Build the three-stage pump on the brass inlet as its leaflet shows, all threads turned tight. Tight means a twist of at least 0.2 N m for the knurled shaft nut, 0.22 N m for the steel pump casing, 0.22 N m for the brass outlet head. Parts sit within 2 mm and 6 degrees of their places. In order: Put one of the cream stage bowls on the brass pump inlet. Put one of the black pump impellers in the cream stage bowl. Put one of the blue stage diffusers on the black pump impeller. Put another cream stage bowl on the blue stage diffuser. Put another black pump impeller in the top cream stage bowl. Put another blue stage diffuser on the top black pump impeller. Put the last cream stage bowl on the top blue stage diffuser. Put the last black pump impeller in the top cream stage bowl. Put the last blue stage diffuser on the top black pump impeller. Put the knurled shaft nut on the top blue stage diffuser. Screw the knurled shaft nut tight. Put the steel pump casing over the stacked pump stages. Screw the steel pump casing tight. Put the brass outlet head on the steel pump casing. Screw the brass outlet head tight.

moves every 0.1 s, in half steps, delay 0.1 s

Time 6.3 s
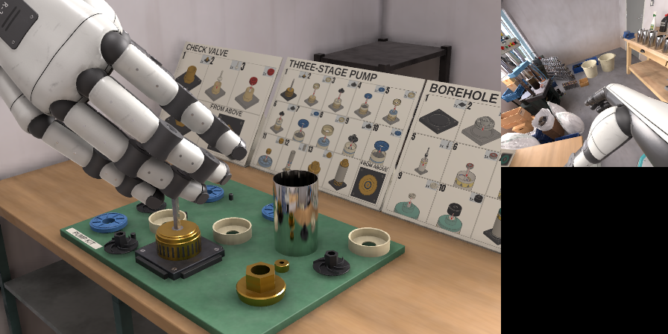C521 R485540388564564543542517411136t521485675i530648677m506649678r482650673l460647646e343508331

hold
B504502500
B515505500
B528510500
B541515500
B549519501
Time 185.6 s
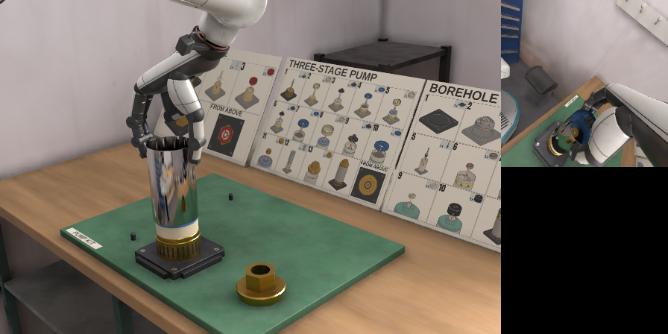C521 R462592509500600498414501552077t521517677i534615678m509616677r486560580l469559572e424506424

R501506498502500501500
R499508497
R500508496
R499508497
R499508497
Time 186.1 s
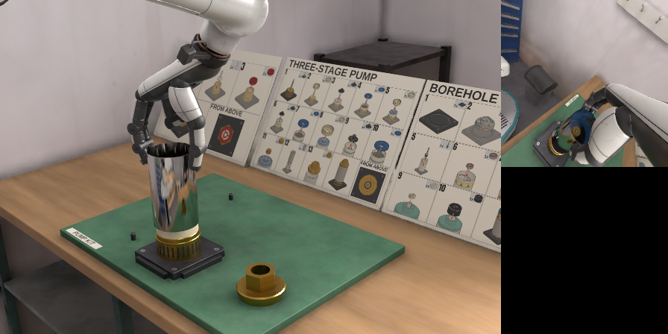C521 R462595509500600498414500552077t521517677i534615678m509616677r486560580l469559572e424507424

R499508497
R501506498
R501506498
R499508497
R499508497
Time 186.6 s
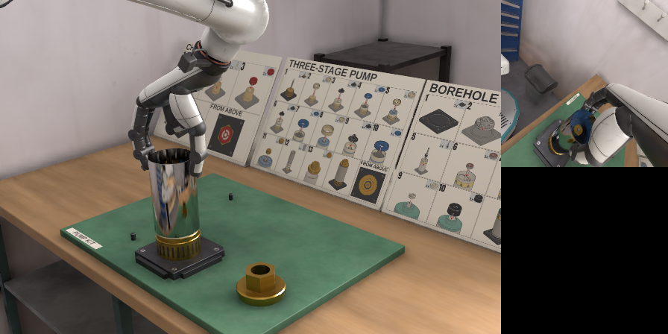C521 R462598509500600498414500552077t521517677i534615678m509616677r486560580l469559572e425507425

R499508497
R499508497
R499506497
hold
R499496497
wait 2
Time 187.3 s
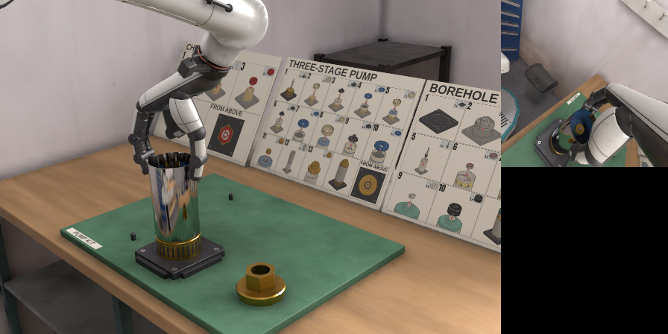C521 R462600509500600499414501552077t521517677i534615678m509615677r486560580l469559572e425507425

hold
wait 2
R501498498500520500500
R501498498502542501500
R501498498503568499500
R500498500503588497500
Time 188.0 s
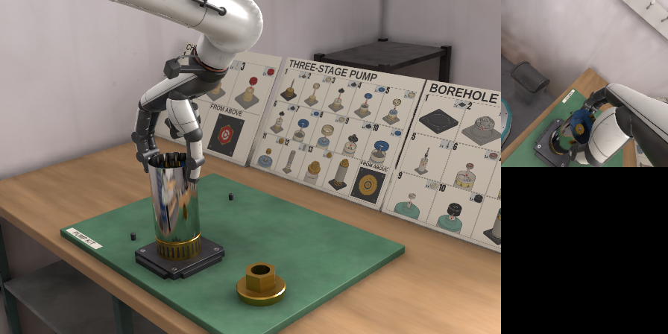C521 R462600509499600498428501569077t521517677i534615678m509615677r486560580l469559572e423505422

R498498499503588497500
R499498497503580497500
R501498498503570497500
R500498500503560497500
R500498500501550496500
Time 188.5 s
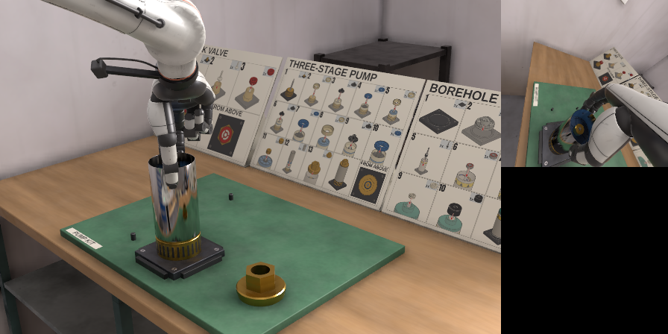C521 R462600509499600499496501600077t522516677i534615678m509615677r486560580l469559572e406498406

R501498498501542498500
R501498498501540498500
R500498500501540496500
R498498499501540496500
R500498500501538498500
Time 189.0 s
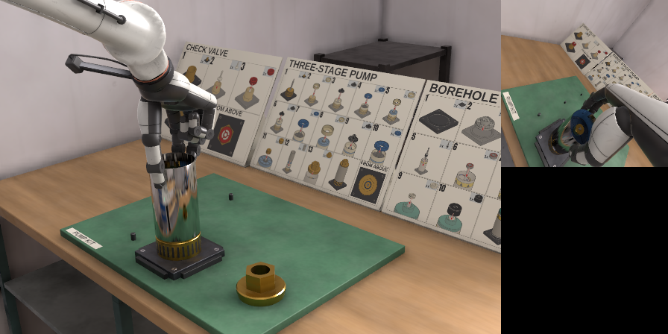C521 R462600509500600500536500593077t521516677i534615678m509615677r486560580l469559572e399497399

R500498500500534500500
R501498498499534497500
R501498498499536497500
R500498500501536498500
R500498500500540500500
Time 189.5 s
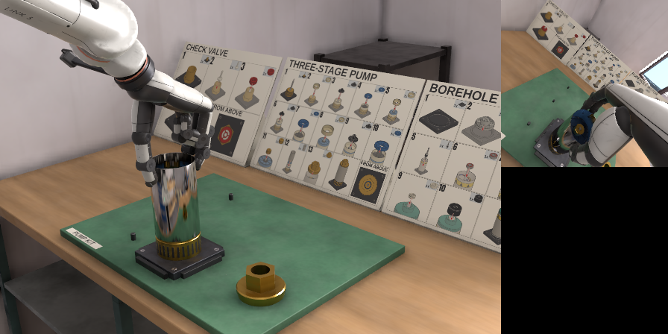C521 R462600509500600500565500576077t521516677i534615678m509615677r486560580l469559572e397497397

R501498498498546499500
R501498498498550499500
R501498498499548497500
R501498498498556499500
R500498500498576499500t503522497m499491499r500501499
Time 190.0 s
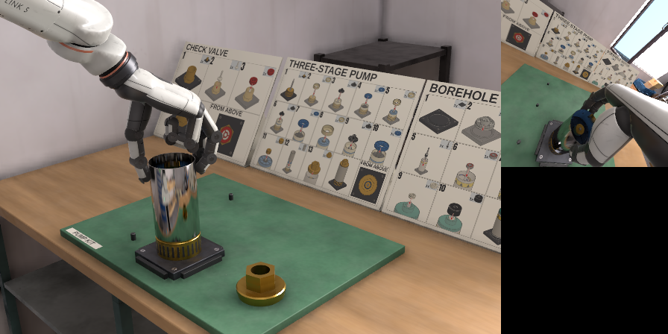C521 R462600509500600501592500540077t520517677i534615678m509615677r486560580l469559572e399498400

R500498500498590499500
R500498500498596499500
R501498498497600501500
R501498498497602503500
R500498500497606503500
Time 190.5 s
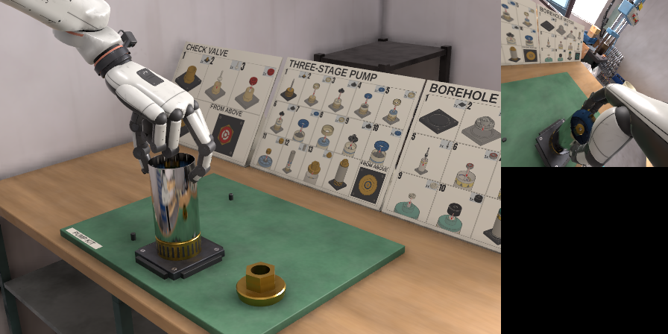C521 R462600509501600502589500455077t521517676i534615678m508615678r486561579l469559572e404501421

R500498500497606503500
R501498498499608504500
R499498497500594504500
R498498499500572504500
R498498499501540503500
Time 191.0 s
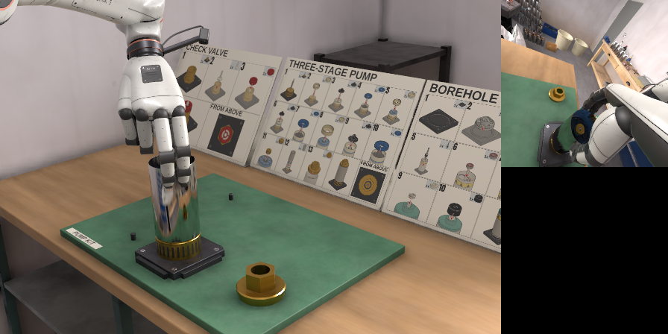C521 R463600509502600500517500401077t521517676i534615678m508616678r486561579l469559572e415514445

R498498499501514503500
hold
hold
R499500497t501511499i500493499m500494499
Rt500501500i500499500m500499500
R499500497502496501500t500499500i500501500m500501500
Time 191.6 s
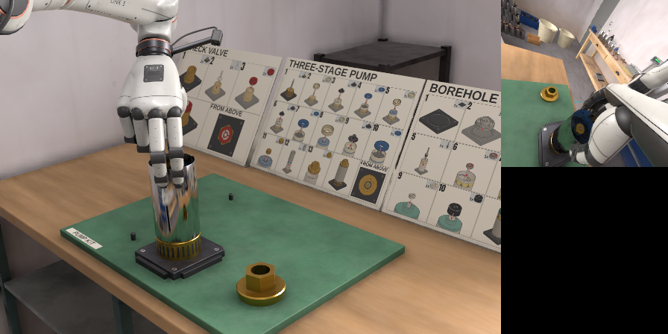C521 R463600509501600499505499400077t521517676i534616678m508616678r486561579l469559572e418517448

R499500497502488501500t500499500i500502500m500502500
R499498497500472500500t500498500i500502500m500502500
R499498497500452500500t500498500i500502500m500502500
R499496497500428500500t500494500i500505500m500506500r500498503l500499502
R501496496500410500500t500496500r500497509l501497508
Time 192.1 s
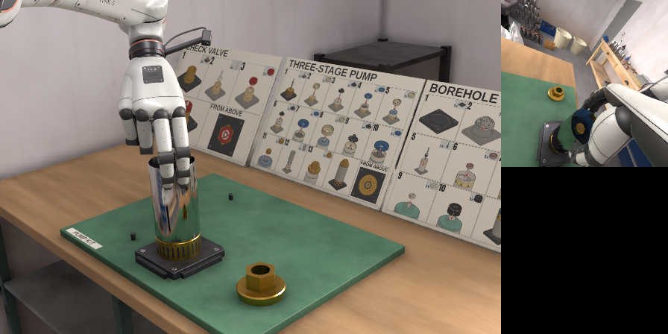C521 R462600509501600500527500404083t522514676i534619678m508619678r486561579l469559572e415514444

R500496496501400498500m501502500r500499507l500499506
R499496497503400499500r500499504l500499503
R499496497503400499500r500500503l500500502
R500496496501402498500l501500503
R500496496501402498500r500500503l501500502
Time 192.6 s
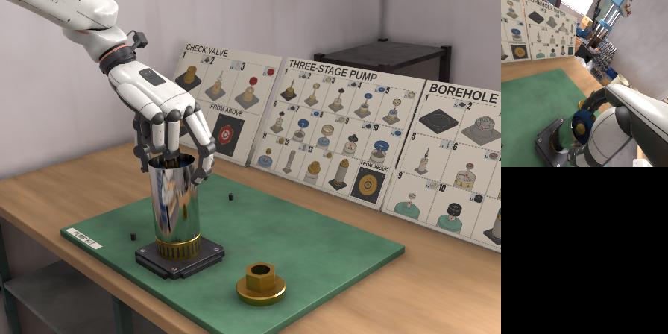C521 R463600510500600500593500462091t522510676i534623678m509623678r486558588l469557579e405502423

R500496496503402499500r500500503l501500502
R500496496504416500500r500500503l500500502
R500494496504430500500r500500503l500500502
R500496496504438500500r500499502l500499502
R501496496504448500500
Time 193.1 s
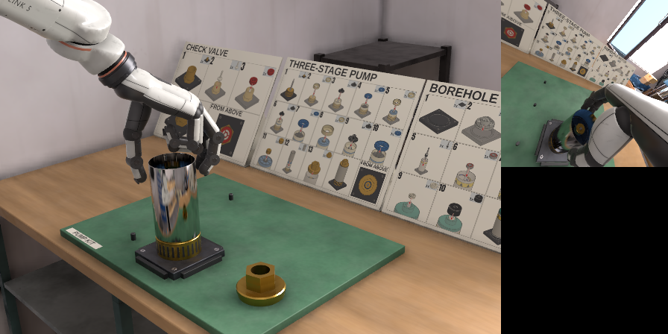C521 R462600509500600499589501545091t522510676i534623678m509623678r486558593l469557583e399498401

R503496497502458501500l501499501
R503498497502464501500
R503498497502466501500
R501498496502464501500
R501498498502466501500
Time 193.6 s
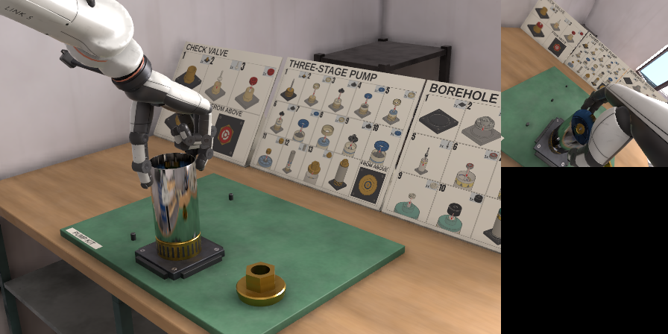C521 R462600509501600499560501580091t522510676i534623678m509623678r486557594l470555585e398497397

R503498499502466501500
R503498497501464503500
R501498496501464503500
R501498498502466501500
R501498498502464501500
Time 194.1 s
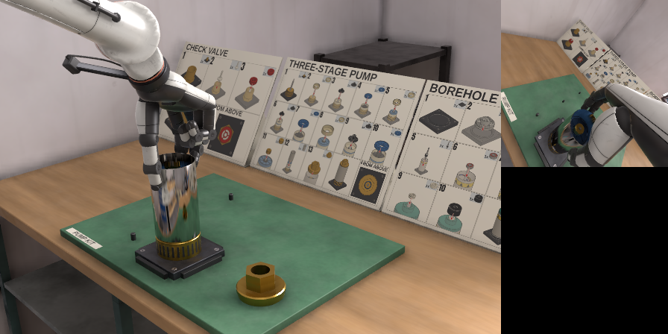C521 R462600509501600499533501594091t522510676i534623678m509623678r486557594l470555585e399497399

R503498499501456503500
R502498501501450503500
R500500500501466503500
R501500498501488503500
hold
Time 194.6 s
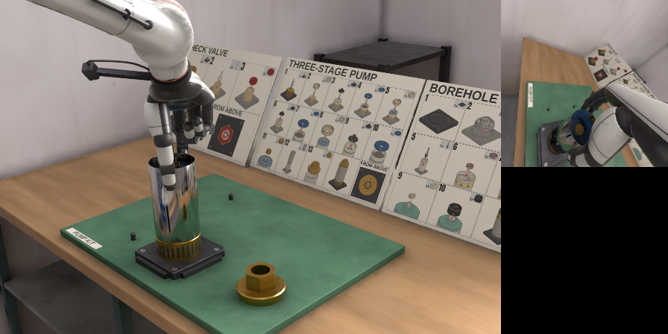C521 R462600509501600500497500600091t522510676i534623678m509623678r486557594l470555585e404498404

hold
Rt500503500i500498500m500498500
Rt500506500i500494500m500493500
Rt500506500m500495500
R499498497500502500500t500505500i500494500m500495500
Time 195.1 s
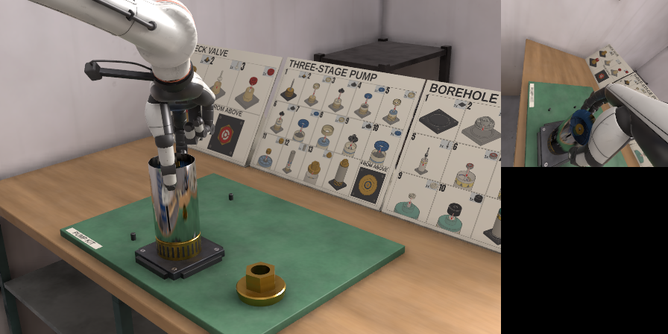C521 R462600509500600500496500600084t522514676i534619678m509618678r486557594l470555585e405498404

R499498497500506500500t499500500i500495500m500495500
R498498499500510500500t500504500i499498500m500498500r500500499
R501498498500526500500t501510500i499497500m500497499r500500496l500501497
R501498496498544499500t502516500i499495500m500495499l501500496
R499498497500546500500r500500496l501501496
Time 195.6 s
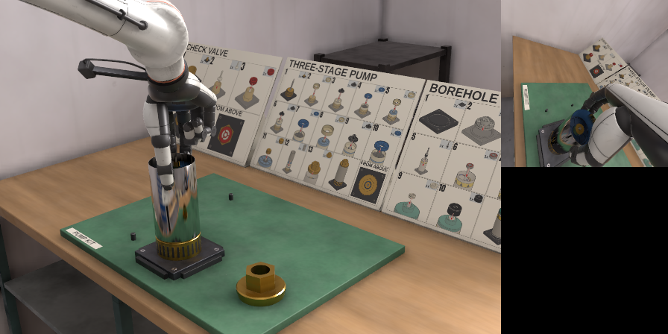C521 R463600509500600499512501599079t521516677i534616678m509616678r486557591l470556583e403498403

R498498499501538498500t501515499i499492500m500492499r500500496l501501496
R498498499501536498500r500500496
R498498499501536498500r500501496l500501497
R498498499500536500500r500501496l500501497
R498498499498536499500
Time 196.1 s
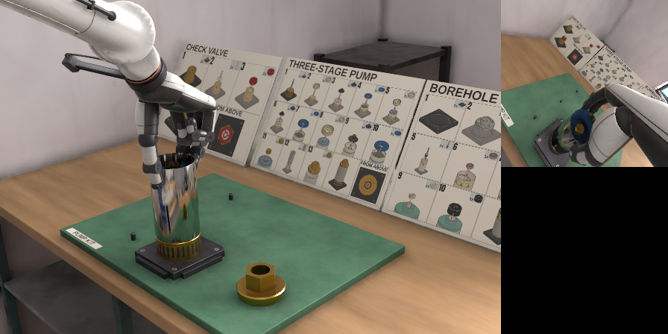C521 R462600509499600500547500588078t520516677i534616678m509615678r486557585l470557577e398497398

R498498499499536497500t503515499r499501496l500501497
R498498499499536497500
R498498499498536499500
R498498499498538499500r500502498l500501498
R498500499498540499500
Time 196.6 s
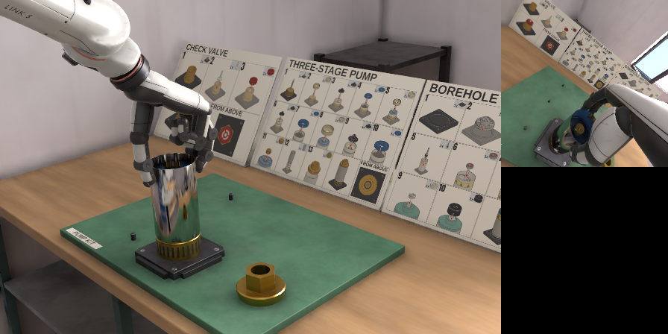C521 R462600509499600500577500564078t520516677i534616678m509616678r486559580l469559573e398497397

R498498499498552499500
R500498500498564499500r499502499
R500500500498570499500
R500498500498584499500
R500498500498596499500
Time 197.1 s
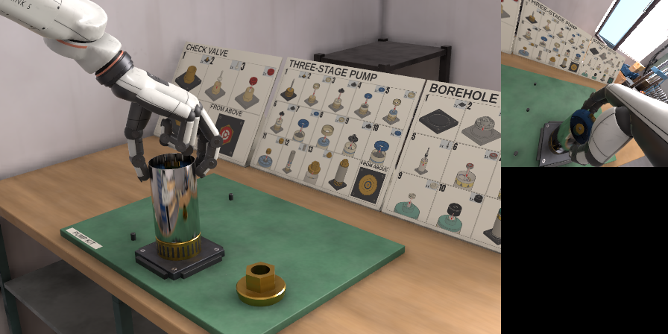C521 R462600509500600501599500515078t521516677i534616678m509615678r485561579l469560572e400498404

R499498502497598501500
R499498502497598501500
R500498500497600501500
R500498500497600503500
R502500501497600503500
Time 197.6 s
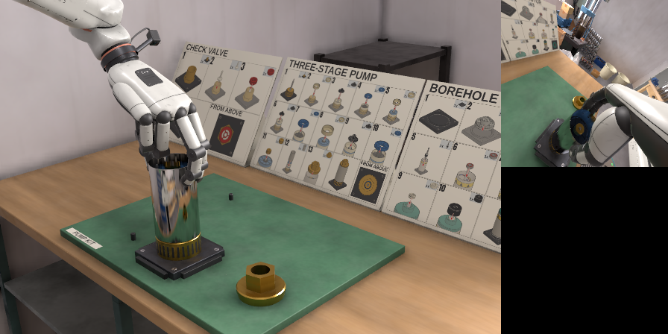C521 R462600509501600501571500429078t521516677i534616678m509615678r485561579l469560572e406505430

R500500500497594503500
R501498498499580502500
R501498498501558503500
R501498498501530503500
hold
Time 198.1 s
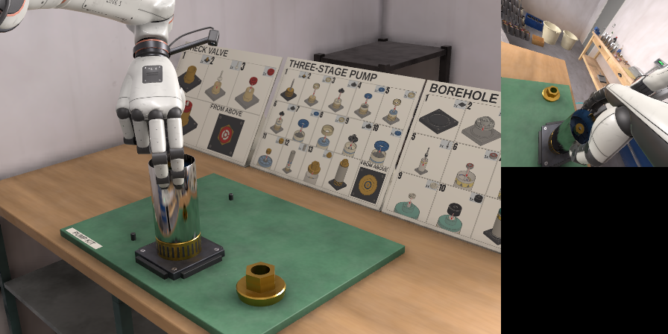C521 R462600509501600500506500400078t521517677i534616678m509616678r485561579l469560572e417516447

R501498498499500502500
hold
hold
Rt502509499i500495499m499495499
R501498498500498500500t500502500i500499500m500499500
R501498498500496500500t500499500i500501500m500501500
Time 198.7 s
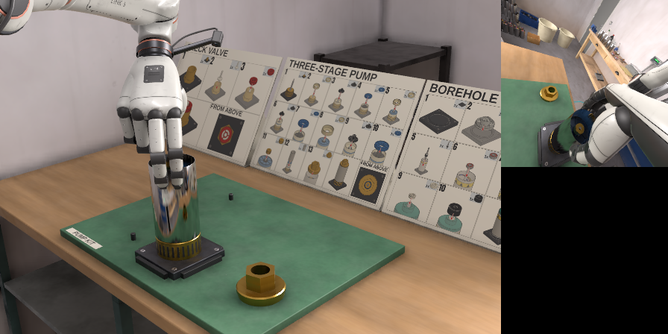C521 R462600509501600499505499400078t521516677i534616678m509616678r485561579l469560572e418517448

R501498498500490500500t500499500i500501500m501501500
R501498498502470501500t500498500i500502500m500502500
R499498497502450501500t500497500i500502500m500502500
R498496495500428500500t500495500i500505500m500505500r500499502l500499502
R500496496500410500500i500504500r501495505l501496504
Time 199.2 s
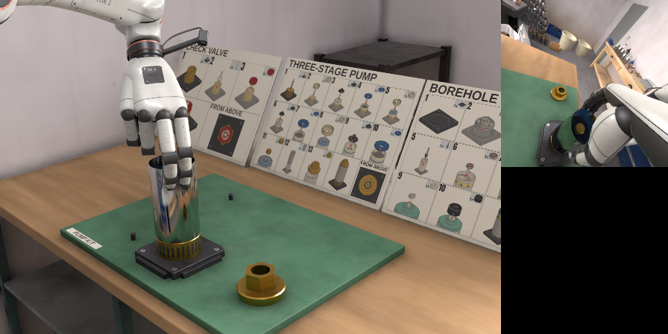C521 R463600509500600500534500406085t521513677i534619678m509619678r485561579l469560572e415514444

R499496497501402498500i500502500r500497509l501498506
R499496497501400498500r500499505l502497505
R500496496503402499500r500500503l501499507
R500496496503400499500r500500503
R500496496503402499500l500501504
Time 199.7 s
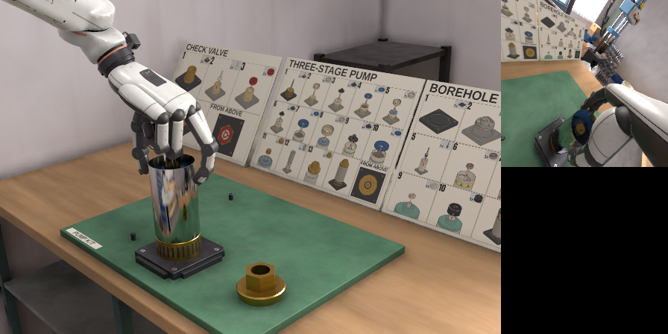C521 R462600509499600499596500472092t521510677i534623678m509623678r486557588l470555581e405502423

R500496496503406499500r500500503l500500502
R500496496504418500500r500500503
R500496496504428500500r500500503l501500501
R500496496504434501500
R501496496504446501500
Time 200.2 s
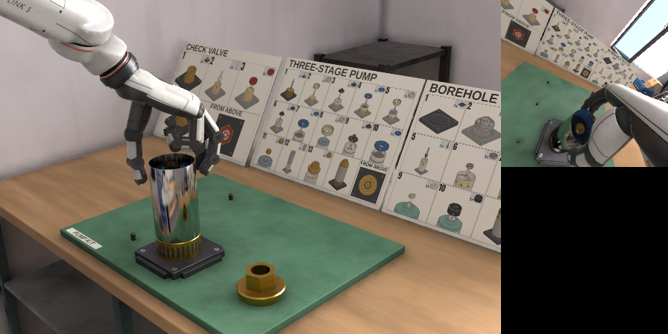C521 R462600509500600499587501550092t521510677i534622678m509623678r486557593l470556584e399498401

R503496497504458500500r500500501
R501498496503464499500
R501498498502464501500
R501498498502464501500
R503498497502464501500
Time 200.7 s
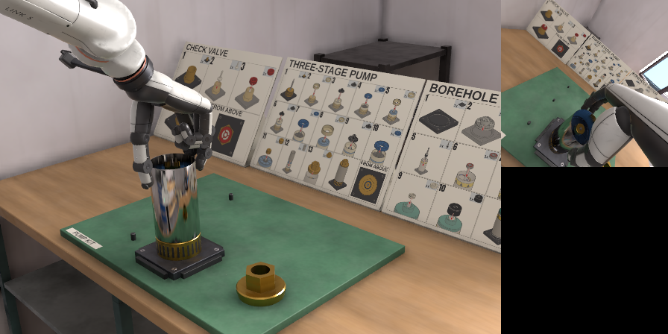C521 R462600509500600499560501580092t521510677i534622678m509623678r486557594l470556585e397497397

R501498496501464503500
R501500498501466503500
R503500499502466501500
R501498498501464503500
R501498498501462503500
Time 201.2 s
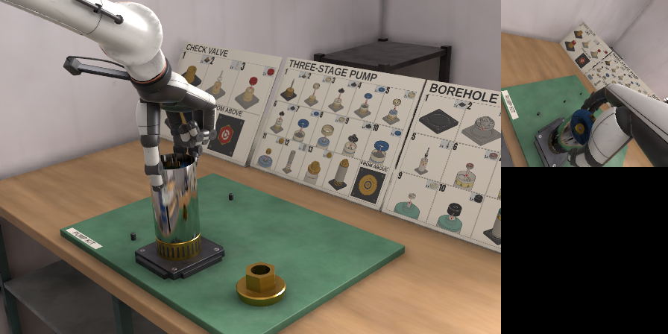C521 R462600509501600499530501595092t521510677i534622678m509623678r486557594l470556585e399497399

R501498498501456503500
R501498498501452503500
R502498501501468503500
R500500500501488503500
R499500497
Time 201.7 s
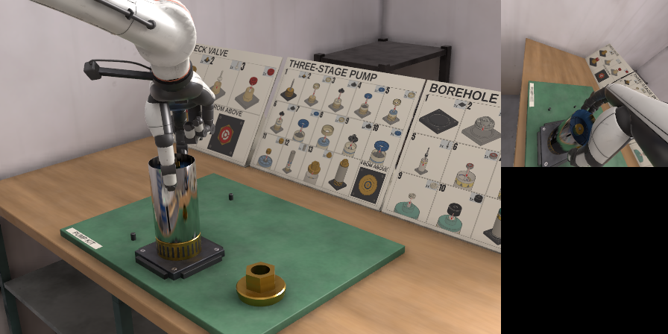C521 R462600509501600500495500600092t521510677i534622678m509623678r486557594l470556585e404498404

hold
Rt500502500i500499500m500498500
Rt500508500i500493500m500492500
R501498498500502500500t500501500i500501500m500499500
Rt500505500i500498500m500498499r500500499l500500499
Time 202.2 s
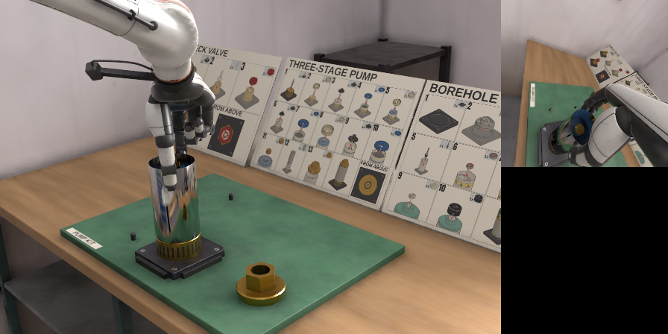C521 R462600509500600500495500600083t521514677i534619678m509618678r486557594l470556585e405498405

R499498497500502500500t501510500i500496500m500496499r500500496l500500496
R499498497500504500500t501515499i499492500m500493499r500500496l501500496
R500498500500510500500r500500496l501501496
R500498500500526500500t501514499i500493499m500493499r500500496l501501496
R499500497500542500500r500500496
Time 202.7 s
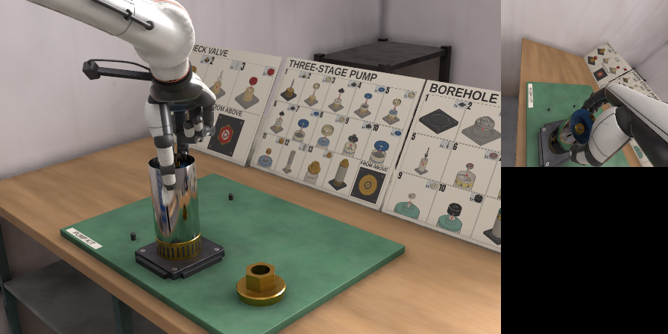C521 R462600509500600499502501600078t521517677i533616678m509616678r486557589l470556580e404498404

R498498499500546500500r500501496l500501497
R498498499501540498500r500501496l500501497
R499498497501536498500i499494500r500501496l500501497
R499498497500536500500
R500498500498536499500t502514499r499501497l500501498
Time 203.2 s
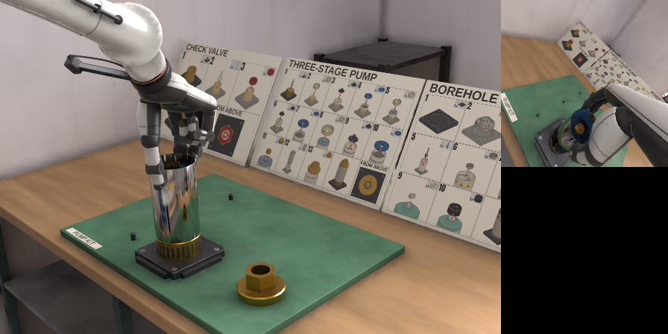C521 R462600509499600500543501590078t521517677i534616678m509616677r486558582l470558574e398497398

R498498499499536497500
R498498499501536498500
R499498497500538500500r500502499l500501499
R501500498498538499500
R500500500499536497500
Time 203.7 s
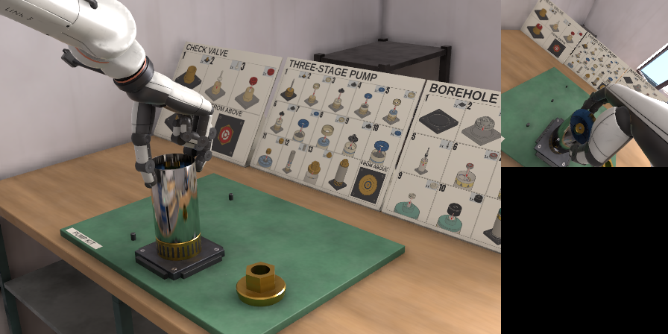C521 R462600509499600500571501570078t521517677i534616678m509616677r486560580l469560572e397497397

R500498500498538499500
R500500500498550499500
R500500500498562499500
R500498500498570499500
R500498500498582499500
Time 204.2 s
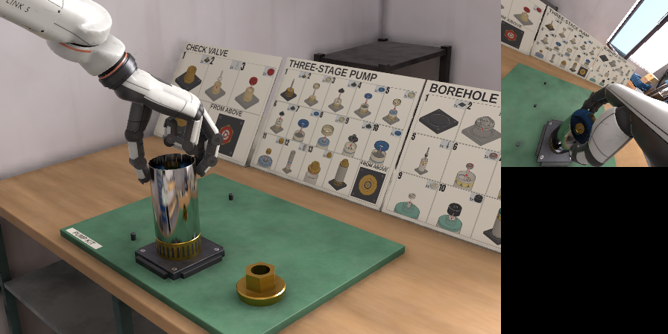C521 R462600509499600501594500533078t521517677i534616678m509616677r486560579l469560572e399498401

R500500500496594499500
R502500501496600500500
R502500501497600501500
R501498498497598501500
R501500498497600501500
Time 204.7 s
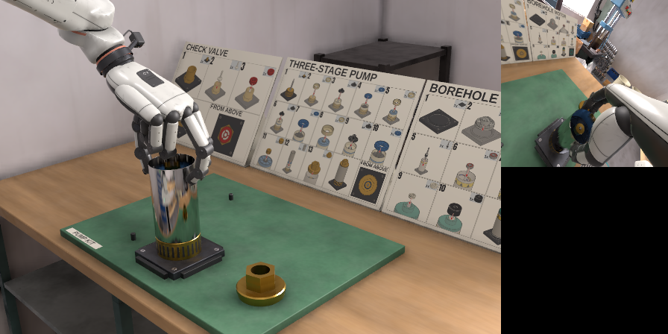C521 R462600509501600501585500447078t521517677i534616678m509616677r486560579l469560572e405502424

R503500499497600503500
R503500499497598503500
R501500498499584502500
R501500496499564502500
R501498496499534502500
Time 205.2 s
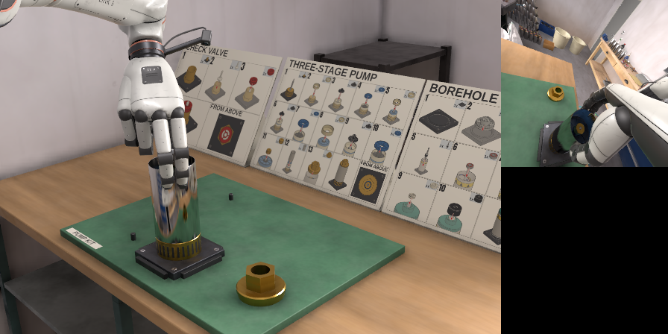C521 R462600509502600500515500401078t521517677i534616678m509616678r486560579l469560572e415515445

R501498496499512502500
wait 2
Rt501507500i500497500m500497500
Rt499500500i500499500m500499500
R501498496500496500500t500499500i500501500m500501500
R501500498500488500500t500499500i500502500m500502500
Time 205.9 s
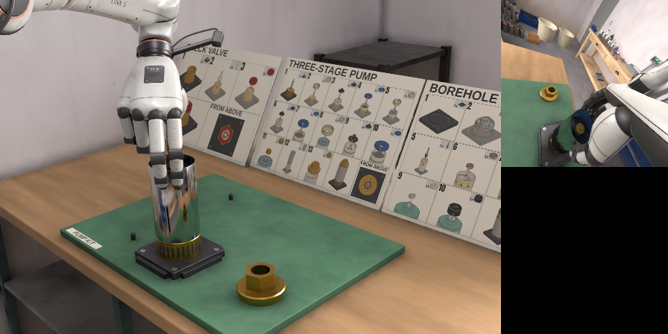C521 R462600509501600500505500400079t520516677i534616678m509616678r486560579l469560572e418517447

R499500497500470500500t500499500i500503500m500503500
R499498497500452500500t500498500i500503500m500503500
R500496496500428500500t500495500i500504500m500504500r500500504l501497503
R500496496500408500500t501496500r500498505l500498504
R497496497503402499500r500498510l501497508
